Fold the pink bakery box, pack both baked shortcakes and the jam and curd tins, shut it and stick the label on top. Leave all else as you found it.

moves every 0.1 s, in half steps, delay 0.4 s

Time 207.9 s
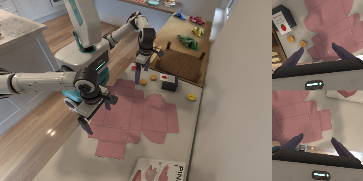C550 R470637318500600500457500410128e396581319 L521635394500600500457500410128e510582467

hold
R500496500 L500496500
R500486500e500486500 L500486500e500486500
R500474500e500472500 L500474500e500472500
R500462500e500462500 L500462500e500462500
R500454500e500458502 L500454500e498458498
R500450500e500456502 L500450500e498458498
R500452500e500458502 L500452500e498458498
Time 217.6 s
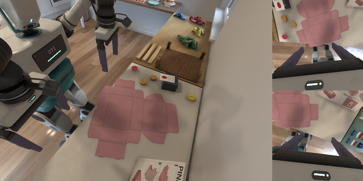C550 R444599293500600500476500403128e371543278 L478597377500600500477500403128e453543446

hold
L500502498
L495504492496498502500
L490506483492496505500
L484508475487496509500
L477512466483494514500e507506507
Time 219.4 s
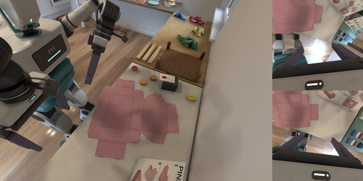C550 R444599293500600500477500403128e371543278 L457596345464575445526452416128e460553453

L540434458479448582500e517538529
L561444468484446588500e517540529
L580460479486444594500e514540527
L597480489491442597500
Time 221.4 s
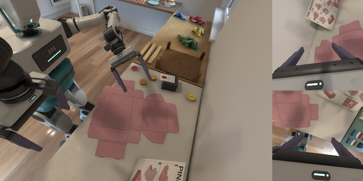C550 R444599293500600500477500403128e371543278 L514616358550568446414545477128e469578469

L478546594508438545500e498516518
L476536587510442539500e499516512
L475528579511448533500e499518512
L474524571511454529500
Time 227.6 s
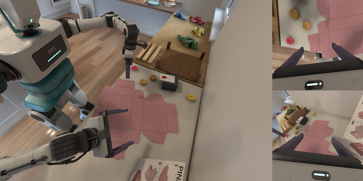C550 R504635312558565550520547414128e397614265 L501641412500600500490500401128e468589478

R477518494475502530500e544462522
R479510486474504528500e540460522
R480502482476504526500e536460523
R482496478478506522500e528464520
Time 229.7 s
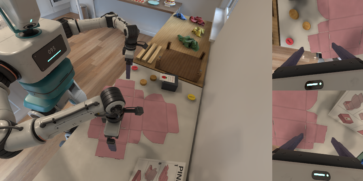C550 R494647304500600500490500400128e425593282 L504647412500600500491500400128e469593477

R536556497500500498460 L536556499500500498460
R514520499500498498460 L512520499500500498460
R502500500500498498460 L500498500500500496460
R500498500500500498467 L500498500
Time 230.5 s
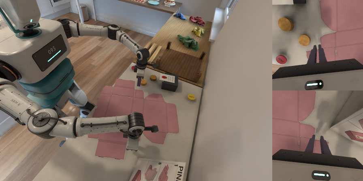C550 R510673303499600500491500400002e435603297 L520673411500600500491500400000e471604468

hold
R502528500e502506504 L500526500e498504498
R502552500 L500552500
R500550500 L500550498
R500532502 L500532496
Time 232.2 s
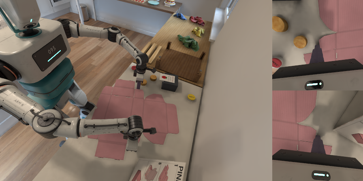C550 R510683304500600499490499400000e436607298 L520678408500600501491501400000e472605464

L490494413482500502500
L490520413478500502500
L491548422478500504500
L494548434478500502500
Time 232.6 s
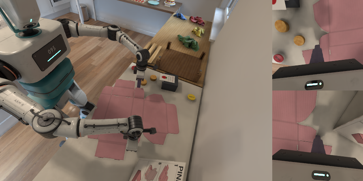C550 R510683304500600499490499400000e436607299 L520667401500600500491500400000e473601459

L496548452482500502500
L499542472486500501500
L501534484
L499526492
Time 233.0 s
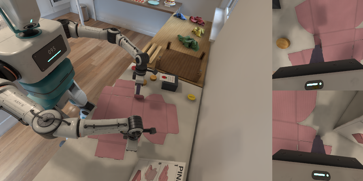C550 R510683304500600500490500400000e436607298 L517671381498599484491484402000e473606451

L499520494
R500502504 L500518498
R501502508 L500516498
R501500512
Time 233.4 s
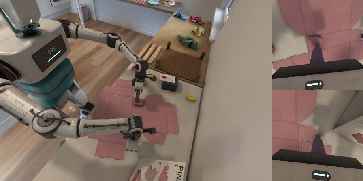C550 R510683304500600500490500400000e436607298 L517679375497597476491476403000e472611450

R501492514
R503480514
R503468516
R504458522
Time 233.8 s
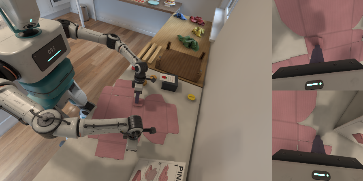C550 R510683304500600499490499401000e436607298 L517680375498597476491476403000e472611450

R505450534
R506446548
R508454568508498499500
R509472581512498499500e510484517
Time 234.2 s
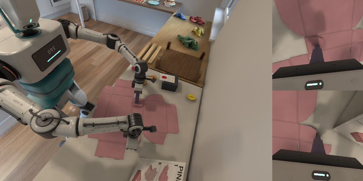C550 R510678305500600499490499401000e436604298 L517680375498597476491476403000e472611450

R510498587518500500500
R511512581520500498500
R509532574522500498500
R508546566522500498500
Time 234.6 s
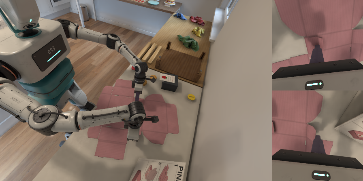C550 R511667313501600500490500401000e437601299 L517680375498597476491476403000e472611450

R506550546518500498500
R505546528514500499500 L500508500
R503536516 L501480506502500500500
R503526508 L501446514506500499500
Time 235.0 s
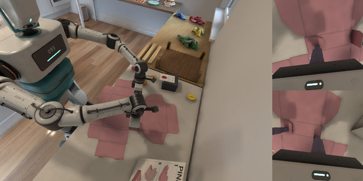C550 R513670333502599516490516402000e439605304 L517680375498597476491476403000e472611450

L499418528510500499500e507450513
R500498498 L490416541512500499500e506446526
R499468492498500500500 L475436556514500499500
R496438482494500501500e503460486 L458456568514500499500
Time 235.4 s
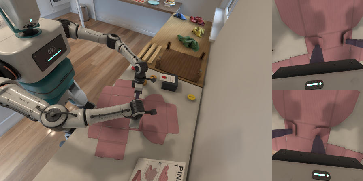C550 R513679338502597524490524403000e439610306 L517678376498597478490477403000e473608451

R489420471488500501500 L442476573512500499500
R478422460486500501500 L435494576510500501500
R457444448486500501500 L431504577510500501500
R438466439488500501500 L426510569510500501500
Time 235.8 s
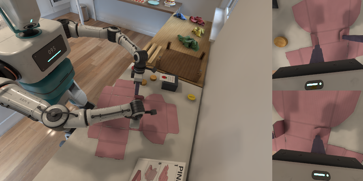C550 R513675337502597523490523403000e439606304 L513662386499599486490486401000e473599460

R426484438490500503500 L419520558508500501500
R422496441490500503500e445494427 L416530546506500501500e479508552
R419506445490500503500e440496431 L413538538504500502500e480508544
R415510451492500503500e438498437 L413540532504500502500
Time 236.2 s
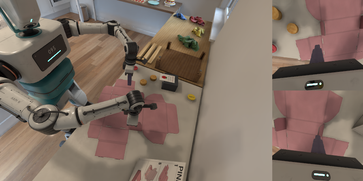C550 R507661328502599512490512401000e433599292 L499660402501600494490494401000e469599477

R412520462494500503500 L412542530
R413530474496500502500 L418540528504500502500
R412538484496500502500 L449524519
R411540488
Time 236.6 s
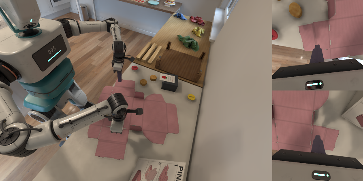C550 R489660315501600505490505401000e419599276 L480667412501600498490498400000e464602488

R411540488498498502500
R419538489498498502500 L500500500500500502500
R449522495498500502500
R482506500
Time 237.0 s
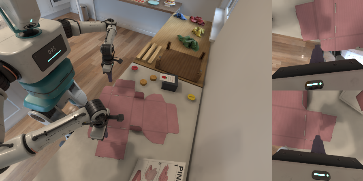C550 R470667310501600501490501401000e405602266 L467673416501600500491500400000e462604491

hold
hold
R502500500
hold
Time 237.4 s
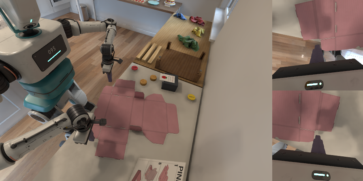C550 R456673308501600500490500400000e396603262 L467673416500600500491500400000e462604491

R498516500 L498516500
R492542501 L494542499500502500500
R490550501 L494550499
R494540501500502500500 L498538498
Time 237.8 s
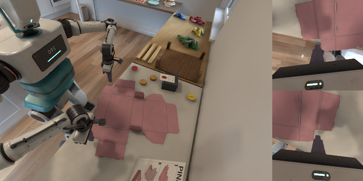C550 R456673308500600500490500400000e396603262 L467673416500600500491500400000e462604491

R498522504 L500522496
R501508512e506496501 L499510490
R501502512 L499502484
L499500484
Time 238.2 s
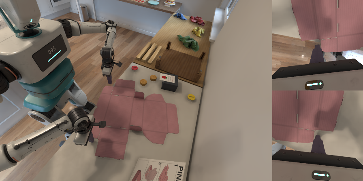C550 R455681308500600500490500400000e395607262 L466681416500600500490500401000e462609491

L499494488
L499484490
L499470490
L499460486
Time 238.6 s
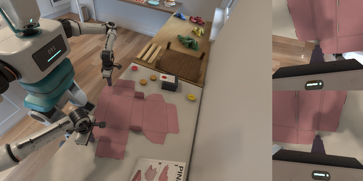C550 R455683309500600500489500401000e397606263 L465683414500600500490500401000e463609489

L498454478
L497446466e517470470
L495448448494500501500
L492458432490500501500
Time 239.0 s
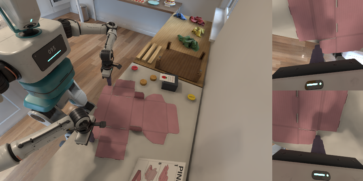C550 R455683309500600499489499401000e397606263 L465680413500600501490501401000e464608488

L491480419486500501500
L492502416482500502500
L493520422478500502500
L492538430476500502500
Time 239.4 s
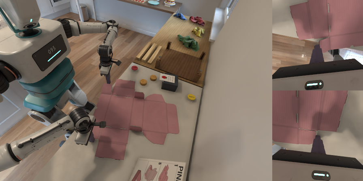C550 R455683309500600499489499401000e397606263 L465668406500600499490499400000e468602479

L493548444480500502500
L497548462484500501500
L498538478488500501500
L499528490
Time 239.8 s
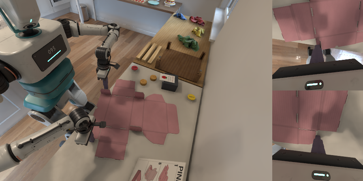C550 R455683309500600500489500401000e397606263 L463668390499599488490488401000e470606473

L500522496
L500520496
R501502506 L500516498
R503502510
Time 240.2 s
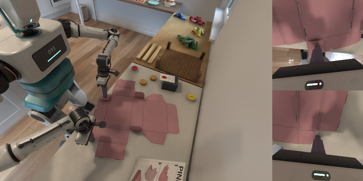C550 R455683309500600500489500401000e397606263 L462678381498597476491476403000e469614472

R503496512
R501486512
R501472514
R502462518
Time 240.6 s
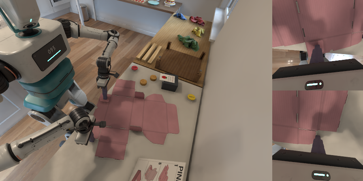C550 R455683310500600499489499401000e397606263 L462680380498597476490476403000e468615472

R504454526
R505446538
R507450556506498499500
R509462574510498499500
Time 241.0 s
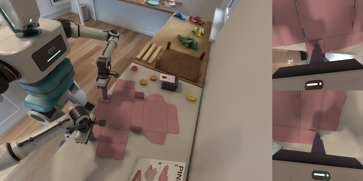C550 R455679310500600498489498401000e398605263 L462680380498597476490476403000e469615471

R510484585516498499500
R512502585520500498500e528506516
R509520578522500498500
R508540570522500498500
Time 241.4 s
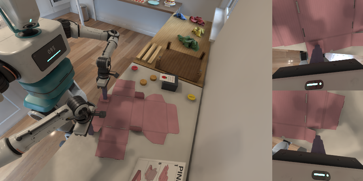C550 R455669316500600499489499401000e402602265 L462680380498597476490476403000e469615471

R507550556520500498500
R505548538516500497500
R504538522512500497500 L500494504502500500500
R503528512 L501458510506500499500
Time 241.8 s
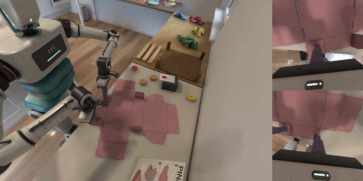C550 R457668334501599512490512401000e408604269 L462680380498597476490476403000e468615471

R502518504 L508424521508500499500e510448501
L515410537512500499500
R500484496498500500500 L529424556514500499500
R499448488494500503500 L545452572516502499500
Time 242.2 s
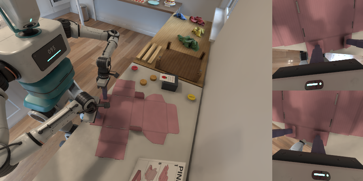C550 R458679344503597524490524403000e408611270 L462679381498597477490477403000e469613471

R501422472490500501500 L558478585516500499500
R510414455486500501500 L564496589514500499500
R520432436484500501500 L564510589512500499500
R533462417484500503500e495464492 L562522589510500499500
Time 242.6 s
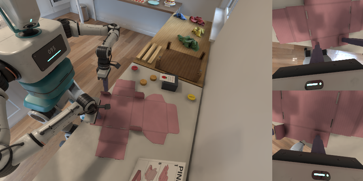C550 R458677343502597523490523403000e409609270 L467662390499599486490486402000e469602476

R539488404486500503500 L558532587508500499500e473502553
R543500402488500501500 L554538585506500499500e470500551
R541512402488500501500 L554542585
R537524402490500501500 L552546586504500500500
